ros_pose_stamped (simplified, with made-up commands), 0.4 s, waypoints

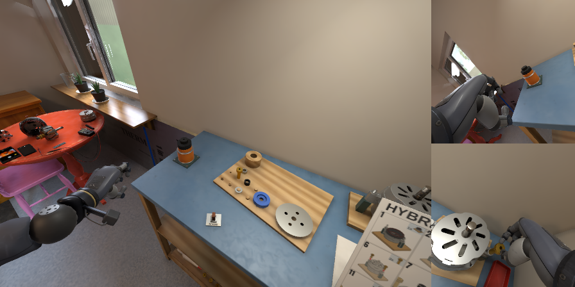R 339 -730 192, 2 -1 -100, 71 -71 2, 2, tips 4 35 122, 17 58 124, 7 44 64, -10 43 57, -22 41 53. L 538 245 177, 56 -13 -82, -80 17 -57, 16, tips 17 -25 106, 17 -68 108, 6 -44 74, -10 -40 66, -22 -39 60. Base. Camera 136 -5 618, 79 -8 -60, -10 -99 0
right_pose: {position: {x: 0.3392, y: -0.7302, z: 0.1924}, orientation: {x: 0.924, y: 0.383, z: 0.010, w: 0.008}}
right_gripper: {position: 0.0017}
right_thumb: {thumb_x: 0.0041, thumb_y: 0.0345, thumb_z: 0.1218}
right_index: {index_x: 0.0172, index_y: 0.0581, index_z: 0.1242}
right_middle: {middle_x: 0.0067, middle_y: 0.0444, middle_z: 0.0644}
right_ring: {ring_x: -0.0099, ring_y: 0.0426, ring_z: 0.0573}
right_little: {little_x: -0.0220, little_y: 0.0408, little_z: 0.0525}
left_pose: {position: {x: 0.5381, y: 0.2454, z: 0.1767}, orientation: {x: -0.598, y: 0.743, z: -0.234, w: 0.186}}
left_gripper: {position: 0.0157}
left_thumb: {thumb_x: 0.0174, thumb_y: -0.0253, thumb_z: 0.1062}
left_index: {index_x: 0.0175, index_y: -0.0680, index_z: 0.1082}
left_middle: {middle_x: 0.0062, middle_y: -0.0439, middle_z: 0.0737}
left_ring: {ring_x: -0.0102, ring_y: -0.0405, ring_z: 0.0657}
left_little: {little_x: -0.0216, little_y: -0.0390, little_z: 0.0600}
base: {forward: 0.0000, left: 0.0000, turn_left: 0.000}

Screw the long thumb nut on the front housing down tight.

right_pose: {position: {x: 0.3349, y: -0.7327, z: 0.1773}, orientation: {x: 0.995, y: 0.095, z: 0.002, w: 0.000}}
right_gripper: {position: 0.0000}
right_thumb: {thumb_x: 0.0165, thumb_y: 0.0522, thumb_z: 0.1161}
right_index: {index_x: 0.0191, index_y: 0.0400, index_z: 0.1169}
right_middle: {middle_x: 0.0066, middle_y: 0.0443, middle_z: 0.0636}
right_ring: {ring_x: -0.0099, ring_y: 0.0427, ring_z: 0.0569}
right_little: {little_x: -0.0220, little_y: 0.0418, little_z: 0.0516}
left_pose: {position: {x: 0.5387, y: 0.2424, z: 0.1773}, orientation: {x: -0.598, y: 0.743, z: -0.233, w: 0.187}}
left_gripper: {position: 0.0158}
left_thumb: {thumb_x: 0.0173, thumb_y: -0.0252, thumb_z: 0.1070}
left_middle: {middle_x: 0.0062, middle_y: -0.0437, middle_z: 0.0730}
left_ring: {ring_x: -0.0103, ring_y: -0.0404, ring_z: 0.0658}
left_little: {little_x: -0.0213, little_y: -0.0391, little_z: 0.0600}
base: {forward: 0.0000, left: 0.0000, turn_left: 0.001}
